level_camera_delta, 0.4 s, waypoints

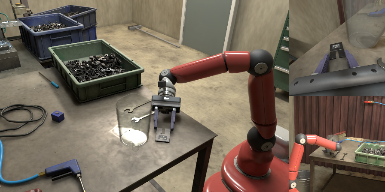R 83 567 732, -11 44 -89, -99 0 13, 50. Camera 1359, 1 51 86, 100 -2 0

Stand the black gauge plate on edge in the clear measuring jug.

R501472502546500494490
